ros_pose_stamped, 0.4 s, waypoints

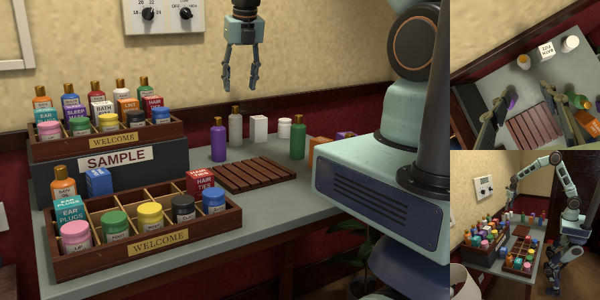R 615 -16 1015, 25 -6 -97, -25 -97 0, 63. Base. Camera -311 536 1192, 83 -45 -33, -48 -88 -2
pose: {position: {x: 0.6149, y: -0.0162, z: 1.0151}, orientation: {x: 0.983, y: -0.125, z: 0.130, w: 0.016}}
gripper: {position: 0.0632}
base: {forward: 0.0000, left: 0.0000, turn_left: 0.000}

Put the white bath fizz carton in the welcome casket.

pose: {position: {x: 0.6767, y: -0.1131, z: 0.9828}, orientation: {x: 0.985, y: -0.088, z: 0.147, w: 0.016}}
base: {forward: -0.0001, left: -0.0001, turn_left: 0.000}
